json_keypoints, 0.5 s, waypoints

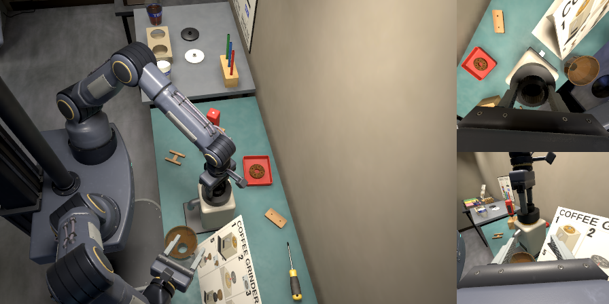R 340 -295 252, 59 76 -26, 79 -62 0, 72. L 453 -124 255, 0 0 -100, -83 -56 1, 58. Base. Camera 338 -600 1281, 15 50 -85, 98 -20 5
{"right": {"points": [268.4, -386.8, 283.2, 303.4, -267.1, 252.4, 375.8, -323.6, 252.0]}, "left": {"points": [453.4, -123.6, 374.7, 420.6, -145.6, 254.9, 485.1, -102.2, 254.5]}, "base": [0.0, 0.0, 0.000]}

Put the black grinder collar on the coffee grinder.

{"right": {"points": [268.7, -387.3, 283.8, 302.9, -267.5, 252.2, 375.7, -323.6, 252.2]}, "left": {"points": [454.0, -122.0, 366.6, 429.4, -145.3, 246.6, 478.9, -98.8, 246.6]}, "base": [-0.1, 0.1, 0.000]}
